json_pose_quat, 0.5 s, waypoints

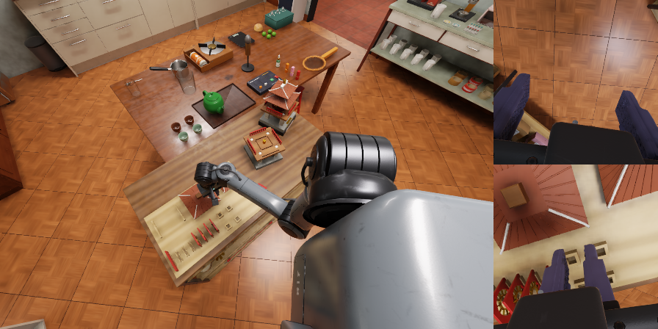R 379 -362 928, -1 -1 -100, -74 -67 1, 20. L 320 480 1028, 0 0 -100, 0 -100 0, 94. Base. Head -80 60. Camera 172 -65 1772, 9 -49 -87, -98 -18 0
{"right": {"position": [0.379, -0.362, 0.928], "rotation": [0.005, 0.915, -0.404, -0.001], "gripper": 0.020}, "left": {"position": [0.320, 0.480, 1.028], "rotation": [0.000, -1.000, 0.000, 0.000], "gripper": 0.094}, "base": [0.000, 0.000, 0.000], "head": [-1.390, 1.049]}

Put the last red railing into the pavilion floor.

{"right": {"position": [0.458, -0.176, 0.904], "rotation": [-0.001, 0.930, -0.367, -0.001]}, "head": [-1.388, 1.050]}
